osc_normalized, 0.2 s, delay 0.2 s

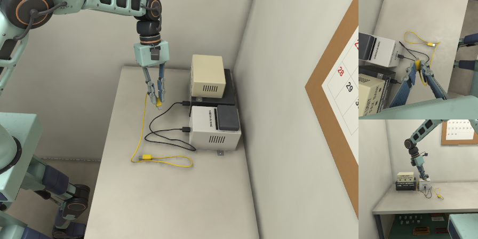R 487 231 1041, 14 -34 -93, -88 -47 4, 17. Base. Camera 515 -447 1720, 5 65 -76, 100 0 7

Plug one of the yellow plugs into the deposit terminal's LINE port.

[0.016, 0.200, -0.099, 0.002, -0.082, 0.226, 1.00, 0.000, 0.000, 0.000]
